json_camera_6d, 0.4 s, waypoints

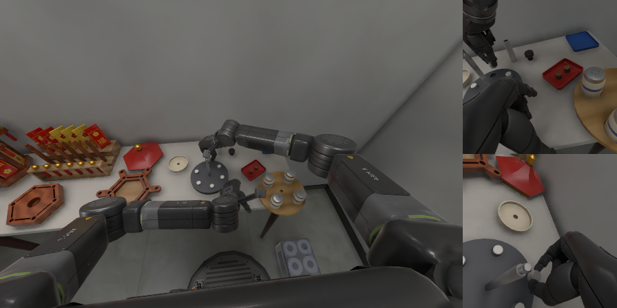R -100 15 742, 0 63 77, -81 -45 37, 6, tips 15 31 124, 16 59 125, 7 45 62, -10 42 56, -22 42 51. L 46 159 629, 40 48 78, 28 75 -60, 72, tips 15 12 123, 15 -106 124, 6 -44 75, -10 -40 66, -22 -39 60. Base. Head -6 50. Camera 653, 0 -63 -78
{"right": {"position": [-0.100, 0.015, 0.742], "rotation": [-0.586, 0.627, -0.513, -0.811, -0.453, 0.371], "gripper": 0.006, "thumb": [0.015, 0.031, 0.124], "index": [0.016, 0.059, 0.125], "middle": [0.007, 0.045, 0.062], "ring": [-0.010, 0.042, 0.056], "little": [-0.022, 0.042, 0.051]}, "left": {"position": [0.046, 0.159, 0.629], "rotation": [0.870, -0.464, -0.167, 0.282, 0.746, -0.604], "gripper": 0.072, "thumb": [0.015, 0.012, 0.123], "index": [0.015, -0.106, 0.124], "middle": [0.006, -0.044, 0.075], "ring": [-0.010, -0.040, 0.066], "little": [-0.022, -0.039, 0.060]}, "base": [0.000, 0.000, 0.000], "head": [-0.100, 0.876]}

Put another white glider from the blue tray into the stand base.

{"right": {"position": [-0.114, 0.031, 0.753], "rotation": [-0.492, 0.674, -0.551, -0.870, -0.384, 0.308], "gripper": 0.000, "thumb": [0.016, 0.041, 0.121], "index": [0.017, 0.049, 0.122], "middle": [0.007, 0.045, 0.062], "ring": [-0.011, 0.042, 0.057], "little": [-0.022, 0.042, 0.051]}, "left": {"position": [0.046, 0.159, 0.629], "rotation": [0.871, -0.462, -0.168, 0.280, 0.746, -0.604], "gripper": 0.072, "thumb": [0.015, 0.012, 0.123], "index": [0.015, -0.105, 0.124], "middle": [0.006, -0.044, 0.075], "ring": [-0.010, -0.040, 0.066], "little": [-0.021, -0.039, 0.060]}, "base": [0.000, 0.000, 0.000], "head": [-0.099, 0.874]}
